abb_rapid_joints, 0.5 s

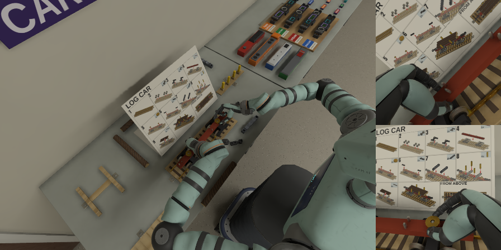R joints 38 58 -42 124 44 -54 117, 493 -104 932, 15 75 -64, 98 -20 0, 7, tips 10 25 103, 15 54 105, 6 36 54. L joints 70 43 -65 117 69 -110 119, 493 72 915, 7 1 -100, -100 0 -7, 10, tips 14 -23 104, 14 -53 105, 5 -38 53. Torso joints 235. Base. Camera 269 315 1711, 35 -35 -87, -76 -65 -4
T_ROB_R: MoveAbsJ [38.0,57.8,-41.8,124.1,43.6,-54.0,117.3], vmax, fine, tool0;
T_ROB_R: g_MoveTo 7.3;
T_ROB_R: Set_thumb [10.3,25.4,103.2];
T_ROB_R: Set_index [15.0,54.1,105.0];
T_ROB_R: Set_middle [5.7,36.4,54.0];
T_ROB_L: MoveAbsJ [69.9,43.3,-65.2,117.2,68.5,-109.6,118.9], vmax, fine, tool0;
T_ROB_L: g_MoveTo 9.9;
T_ROB_L: Set_thumb [14.2,-22.9,104.3];
T_ROB_L: Set_index [13.9,-52.9,105.1];
T_ROB_L: Set_middle [5.1,-37.8,53.0];
Set_torso [235.1];
Set_base [0.0,0.0,0.0];

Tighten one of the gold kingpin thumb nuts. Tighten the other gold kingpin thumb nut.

T_ROB_R: MoveAbsJ [34.7,51.1,-39.2,127.6,36.7,-70.2,130.5], vmax, fine, tool0;
T_ROB_R: g_MoveTo 0.0;
T_ROB_R: Set_thumb [18.8,53.7,91.1];
T_ROB_R: Set_index [18.0,25.4,90.2];
T_ROB_R: Set_middle [5.7,37.4,53.0];
T_ROB_L: MoveAbsJ [69.8,43.1,-65.3,117.0,68.3,-109.4,118.8], vmax, fine, tool0;
T_ROB_L: g_MoveTo 0.0;
T_ROB_L: Set_thumb [18.4,-52.0,92.3];
T_ROB_L: Set_index [18.0,-24.6,90.8];
T_ROB_L: Set_middle [5.0,-37.4,53.8];
